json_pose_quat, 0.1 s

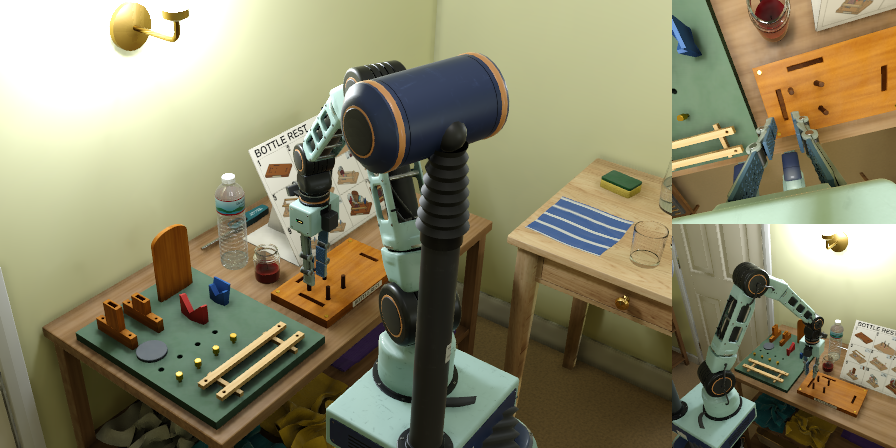R 413 -188 883, 1 0 -100, 0 -100 0, 29. Base. Camera -569 975 1964, 53 -66 -53, -78 -62 0
{"arm": {"position": [0.413, -0.188, 0.883], "rotation": [0.001, 1.000, 0.000, 0.004], "gripper": 0.029}, "base": [0.000, 0.000, 0.000]}

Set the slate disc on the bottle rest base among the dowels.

{"arm": {"position": [0.435, -0.141, 0.884], "rotation": [0.000, 1.000, 0.000, 0.003], "gripper": 0.069}}
